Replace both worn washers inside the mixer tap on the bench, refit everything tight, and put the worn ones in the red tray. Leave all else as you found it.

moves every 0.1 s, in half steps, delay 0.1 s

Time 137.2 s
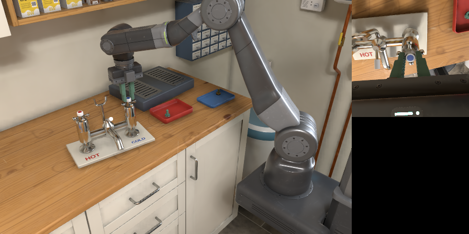C531 R454636505500600500584500554020e530546463

R507462500
R515464503
R539478515
R567496524
R587518531
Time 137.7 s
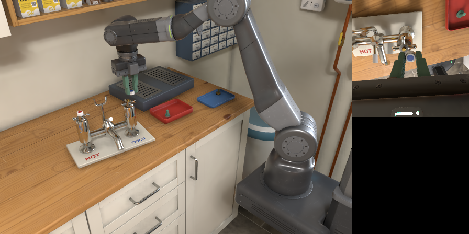C531 R459630507500600500584500554020e535543463

R594538534
R586564530
R572582525
R555596519
R538604514
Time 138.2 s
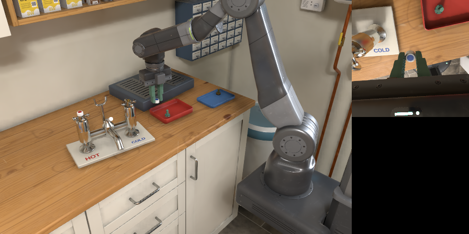C531 R481645515500600500584500554020e544539466

R525606509
R515604503
R510584500
R506560501
R504538499
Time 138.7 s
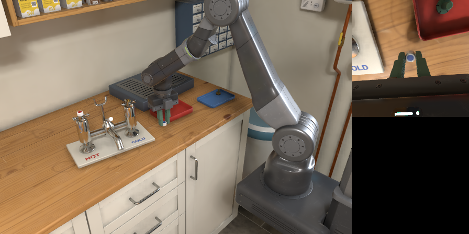C531 R485671517500600500584500554020e534546473

R502522499
R502510499
hold
hold
R502500499500500500519
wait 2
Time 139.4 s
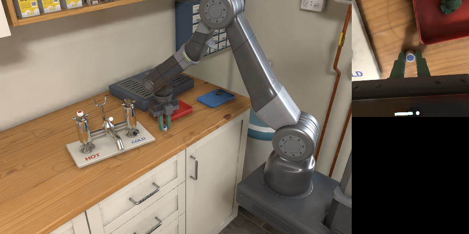C531 R486676517500600500584500554020e531549474

hold
hold
hold
R503488500
R503472500
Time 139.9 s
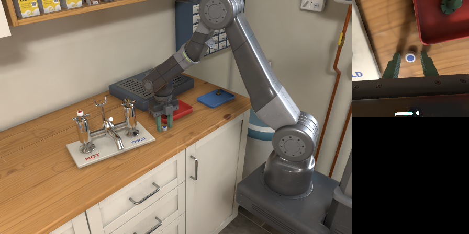C531 R486676517500600500584500554039e531549474

R500450500500500500538
R499426498
R498410497
R496402495
R489400496
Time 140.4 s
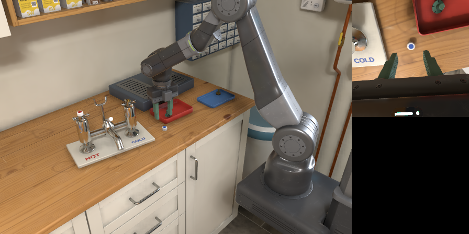C531 R485659516500600500584500554060e539543470

R482400493
R471404489
R458410482
R442430477
R427456470
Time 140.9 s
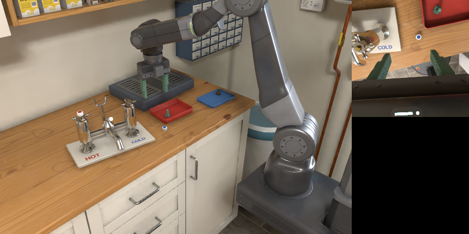C531 R477633514500600500584500554077e546538464

R418478469
R417492468
R431500472
R453508481
R477508490
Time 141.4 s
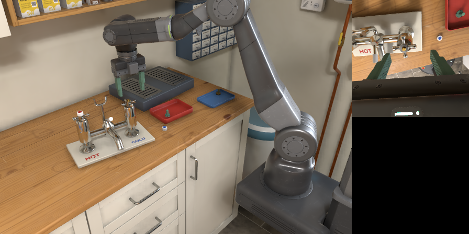C531 R456630506501600500584499554077e534544463

R494504495
hold
R503498500
hold
R503506500
R503516500
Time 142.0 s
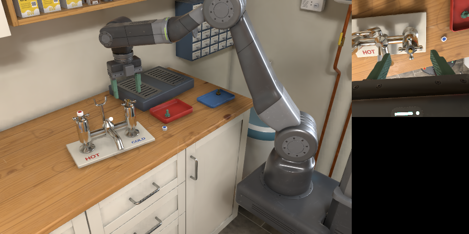C531 R454631505500600500584500554077e532545463

R503528500
R504536499
R504536499
R503526500
R503514500
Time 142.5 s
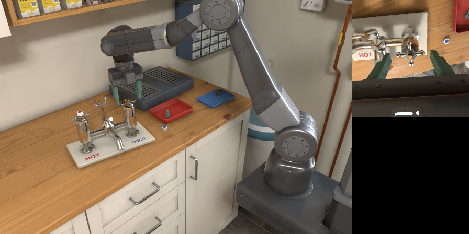C531 R454638505500600500584500554077e530547463

hold
hold
R503498500501500502460
R503498500501500502460
R502498499500500500460
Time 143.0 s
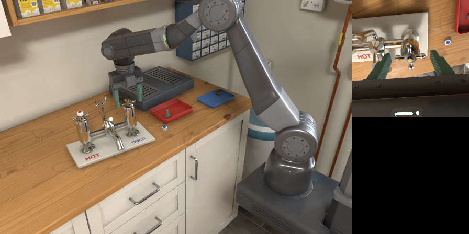C531 R454640506500600500584500554077e529547464

R502498499500500500460
R503498500500500500490
R504498499500500500490
R504498499500500500490
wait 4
R503484500
